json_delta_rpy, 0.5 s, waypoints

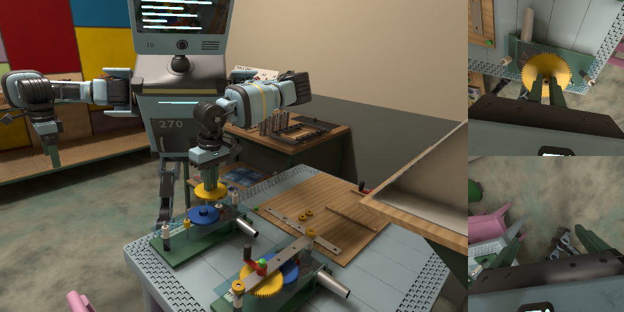R 393 -389 932, 1 0 -100, -81 -58 -1, 110. L 531 103 897, -1 0 -100, 62 -78 -1, 14. Base. Camera 1263 96 1308, -91 9 -40, 9 100 2

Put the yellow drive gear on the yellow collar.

{"right": {"position": {"x": 0.0, "y": 0.0, "z": -0.1}, "rotation": {"roll": 0.1, "pitch": 0.0, "yaw": 0.0}}, "left": {"position": {"x": 34.5, "y": -69.5, "z": -13.2}, "rotation": {"roll": -0.4, "pitch": -0.5, "yaw": -0.9}, "grip": 0.08}, "base": {"forward": -0.1, "left": 0.1, "turn_left": 0.0}}
